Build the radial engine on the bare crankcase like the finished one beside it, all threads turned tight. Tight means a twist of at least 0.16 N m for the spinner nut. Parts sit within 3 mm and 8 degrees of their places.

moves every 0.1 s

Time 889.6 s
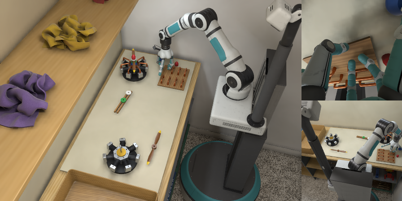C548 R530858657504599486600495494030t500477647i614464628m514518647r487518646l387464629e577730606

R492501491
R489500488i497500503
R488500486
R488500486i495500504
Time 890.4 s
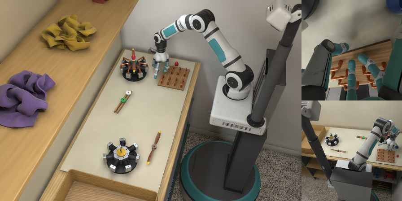C548 R522858649504599486600495494030t500477647i614463627m514518647r487518646l387464629e573730602

R501497499
R501494499i494500505
R501489499
R501485500
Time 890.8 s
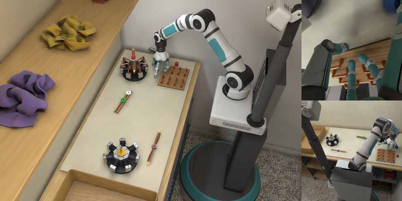C548 R522856649504599485600495494030t500477647i609463632m514518647r487518646l387464629e574729601

R501489500i502500499
Ri504500497
hold
hold
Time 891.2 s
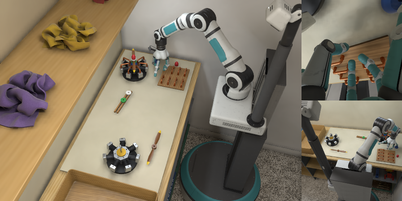C548 R522854649504599485600495494030t500477647i612463630m514518647r487518646l387464629e575728601

R501493498
R503486497
R510481491
R517482485
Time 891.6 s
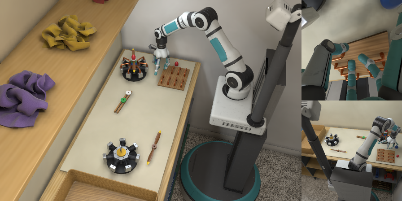C548 R524849647504599485600495494030t500477647i613463629m514518647r487518646l387464629e577724599

R518488484
R514495487
R508499493
hold
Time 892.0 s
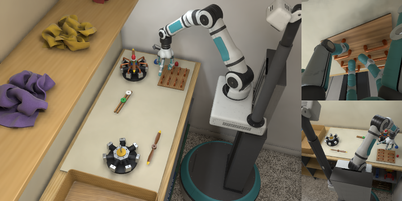C548 R530846642504599485600495494030t500477647i613463629m514518647r487518646l387464629e581718595

hold
hold
Rt500497501m502503501r498503502
Rt500481505m511516505r488516505
Rt500459506m525535506r475535506
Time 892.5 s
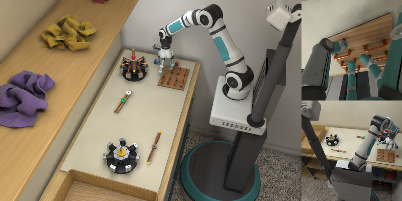C548 R530846642504599485600495494040t500472649i613463629m517522649r484523649l387464629e581718595

Rt500447500m531543501r469543501
Rt500453495m529540495r471540495
Rm518525493
Rt500486496
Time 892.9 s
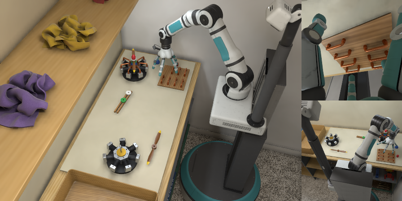C548 R530846642504599485600495494158t500413648i613463629m551570648r449570648l387464629e581718595

Rt500495498
hold
hold
R500493501t500508500m498497500r502497500
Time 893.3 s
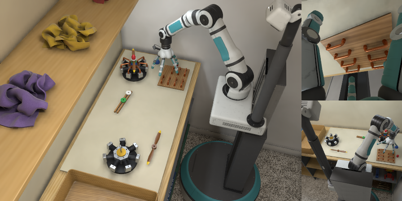C548 R530846642504599485600495494158t500410646i613463629m553573647r448573647l387464629e581718595

R499484503501498501500t500512500m496494500r504495500
R498473506501497501500t500512500m494492500r505492500
R497466509501496501500t500509500m494492500r506492500
R496471511501495501500t500506500m494492500r506492500
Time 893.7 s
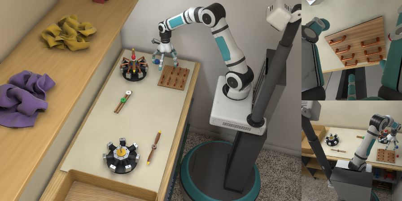C548 R528834646503599486600497499138t500425647i613463629m546563647r454563647l387464629e583715593

R496481512501495501500t500505500m494492500r506492500
R496491513501495501500t500504500m494491500r506492500
R495497513502495501500t500505500m494491500r506492500
R496500512502495501500t500506500m493491500r506492500
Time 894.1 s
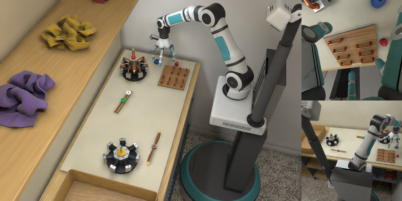C548 R526831651503599489600498506118t500431647i613463629m539553647r461554647l387464629e583716594

R496499512502494501500t500507500m493491500r506492500
R496499513502494501500t500508500m493491500r506491500
R495499513501495501500t500508500m493491500r506491500
R495499513501495501500t500508500m493491500r506491500
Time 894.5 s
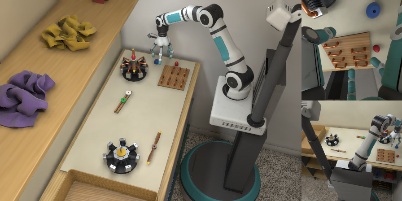C548 R523831657502600491599499515094t500440647i613463629m530542647r468544647l387464629e582719596

R496499512502495501500t500508499m493490497r507491499
R496499512502495501500t500508500m493490493r507490495
R496499512502495501500t500509500m493490490r507490492
R495500512502494501500t500510500m495493491r507491489
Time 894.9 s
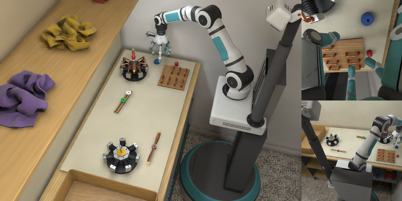C548 R521831663502600493597500523067t500451647i613463629m521529639r477531641l387464629e580721599

R495499512502494501500t500511495r503496494
R495499512502495501500t500511491m498497495r502497494
R496499512502495501500t500511489r502498496
R496498512502495501500t500509493m499498498r502498498
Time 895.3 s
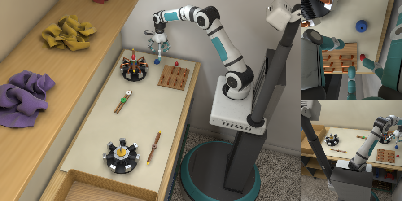C548 R519831668501600496595500531050t500465637i613463629m519526633r481527634l387464629e579724601

R496499512502494501500t500510498i498501502m496494496r505493496l503501503
R495499513502494501500t500499500i500500499m500501500r500499499l500500499
R495499513502495501500t500500497i500500499m501501500r500500499
R496499511502495500500t500497498r498503501
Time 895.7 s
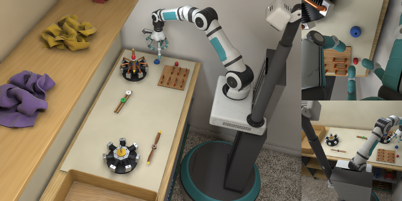C548 R516831674500600499592500538046t500468634i611464630m518525632r482525632l390464632e577728603

R497499510501495500500l496499496
R497499508501497501500t500500499i500500501l496499496
R498499505501498501500
R500503502i500500501
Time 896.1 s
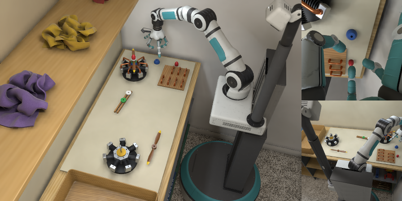C548 R515831678500600500590500543047t500468633i613463629m519525632r481526633l390465632e576730605

R501511500
R501524499
R501535499i501500499
R501541499
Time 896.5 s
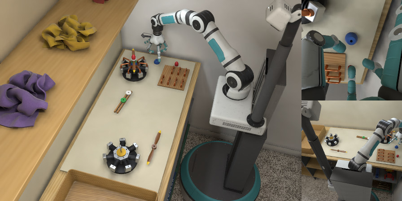C548 R515841678500600500590500543047t500468633i611464630m519525632r481526633l390465632e574734607

R501541499
R501531499
R501519499
R501508499
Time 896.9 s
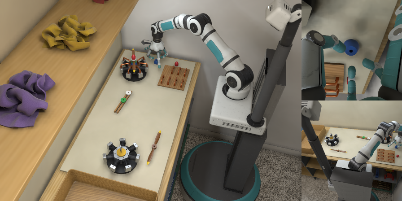C548 R515856678500600500590500543047t500468633i611464631m519525632r481526633l390465632e572741610

hold
hold
R500505499
R500512498501500500500
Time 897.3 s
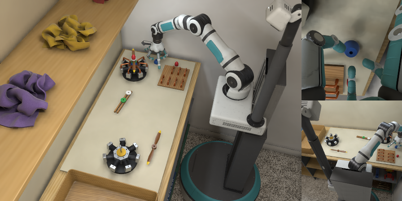C548 R515858678500600500590500543047t500468633i611464631m519525632r481526633l390465632e572742611

R501516498
R501515499
R501513499
R501510499
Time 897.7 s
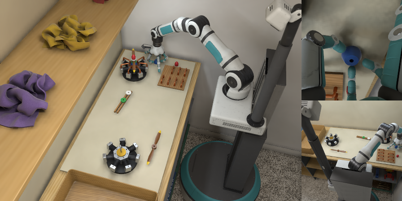C548 R515864677500600501590500543047t500468633i611464631m519525632r481526633l390465632e570745612

R501506499
R501503500
hold
hold
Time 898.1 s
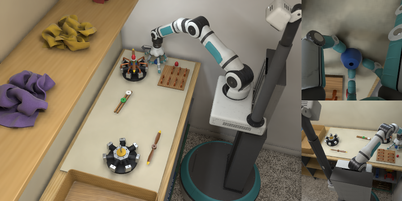C548 R515866678500600501590500543047t500468633i611464631m519525632r481526633l390465632e570747612

hold
Rt500503500m498498501r502497500l497499497
Rt500504500m497497501r503496500
Rm497496500r503496500
Rm497496500r503496500
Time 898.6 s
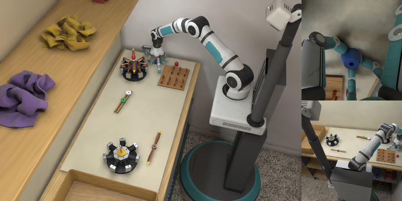C548 R515866678500600501590500543041t500471633i611464631m517523633r483523633l390465632e570747612

Rt500502499m499499499r501499499
Rt500505498i500500499m498498498r501498498l498499498
Ri497501503r502498498l502500502
Rt500505498i495502505r502497498l504501503
Ri495502504m498497498l505501504
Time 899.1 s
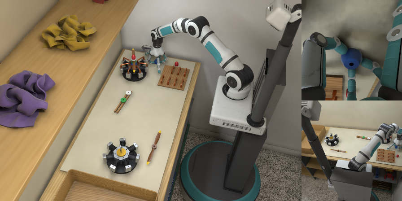C548 R515866677500600501590500543040t500473633i608465634m516523633r484523633l392465634e570747612

Ri496501503l505502504
Ri497501502l506502505
hold
hold
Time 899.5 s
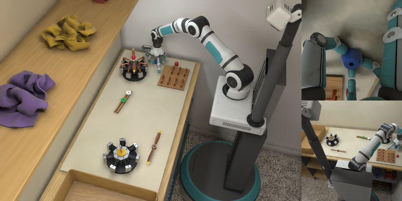C548 R515866678499600501590500543039t500473633i603467638m516523633r484523633l395466636e570746612

Ri503499498l498499498
Ri502499499l499500499
hold
Ri502499499l498500499
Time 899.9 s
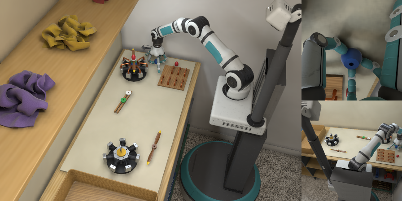C548 R515866678499600501590500543039t500473633i604466637m516523633r484523633l395466636e570746612

Ri504499497
hold
Ri503499498l499500499
Ri502499498l499499499
Ri502499498l499499499
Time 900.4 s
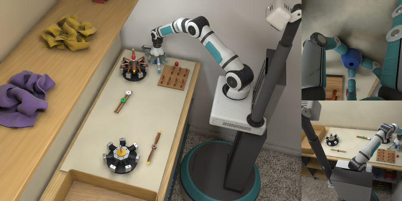C548 R515866678500600500590500543039t500473633i607465634m516523633r484523633l392465634e570747612

Ri502500499l498499498
hold
Ri502499498
Rl498500498
R500496499
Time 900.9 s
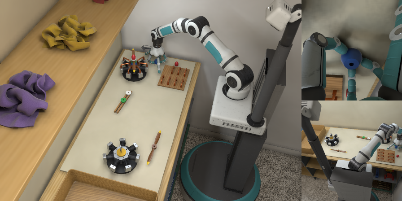C548 R515866677500600501590500543039t500473633i609465633m516522633r484523633l391464632e570747612

R501492499
R501486499
R501481499
R501475499
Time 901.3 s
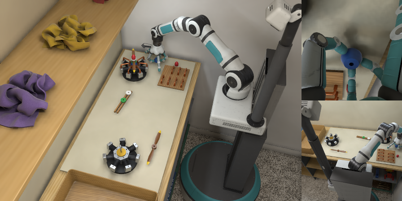C548 R515861677500600501590500543039t500473633i609464632m516522633r484523633l390464631e571743611

R500471499
R500468496
R499468492
R497467486500499500500
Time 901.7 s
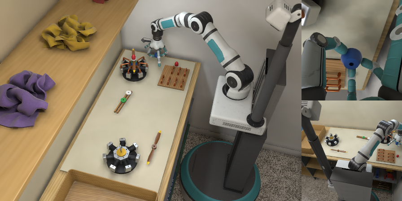C548 R514848676500600501590500543039t500473633i609464632m516522633r484523633l390464631e573736608

R496468480
R494468472
R492468467500499500500
R491467463500498500500
